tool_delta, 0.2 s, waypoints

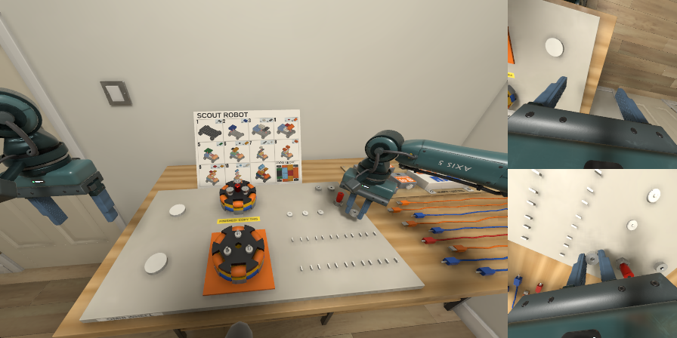R 293 367 351, 0 100 0, -73 0 69, 22. L -347 267 243, 0 100 0, -100 0 -8, 90. Base. Head -4 32. Camera 425, 0 53 85, 100 0 0

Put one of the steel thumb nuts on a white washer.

R583559480500501431490 L501500501500500498500 B499500500 E501501
